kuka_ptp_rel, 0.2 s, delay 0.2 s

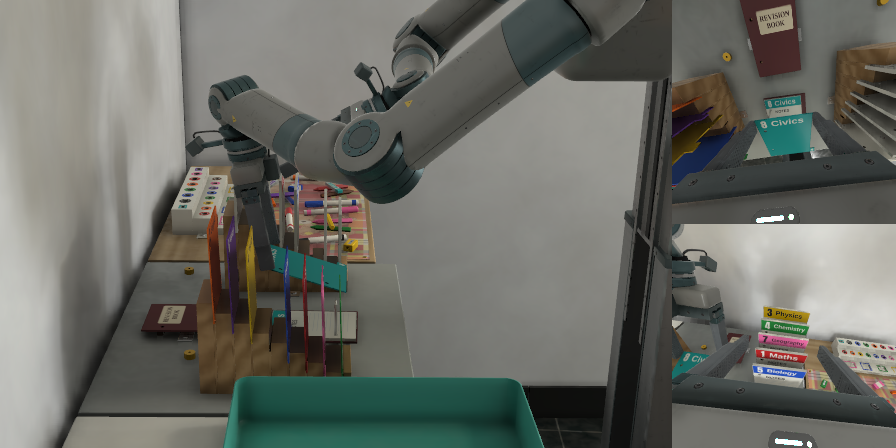R joints 39 46 -88 132 -22 -87 90, 545 -191 245, 88 -1 -47, -1 -100 -1, 128. L joints 49 7 -61 76 53 -104 54, 572 7 145, -19 1 -98, -3 -100 0, 104. Torso joints 899. Base. Camera 480 1567 760, -1 -94 -34, -100 1 1

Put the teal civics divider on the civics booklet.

R: PTP_REL {A1 -0.01, A2 -0.03, A3 -0.01, A4 0.04, A5 -0.04, A6 -0.07, A7 -0.03}
L: PTP_REL {A1 0.61, A2 -2.42, A3 -0.12, A4 -7.44, A5 1.09, A6 -0.21, A7 -3.47}
L: GRIP(96.0)
